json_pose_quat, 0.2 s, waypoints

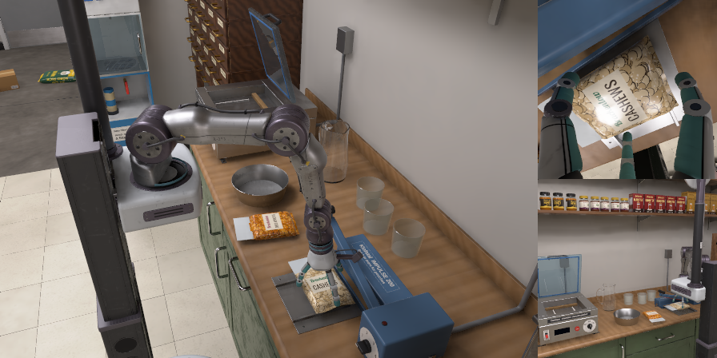R 419 -183 53, 13 -7 -99, -86 -50 -8, 119, tips 0 -69 123, 59 34 123, -59 34 123. Camera 0 -934 939, 28 79 -55, 94 -33 0
{"arm": {"position": [0.419, -0.183, 0.053], "rotation": [0.004, -0.862, 0.501, -0.072], "gripper": 0.119, "thumb": [0.000, -0.069, 0.123], "index": [0.059, 0.034, 0.123], "middle": [-0.059, 0.034, 0.123]}}

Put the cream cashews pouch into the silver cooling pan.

{"arm": {"position": [0.421, -0.183, 0.033], "rotation": [0.002, -0.863, 0.501, -0.064]}}
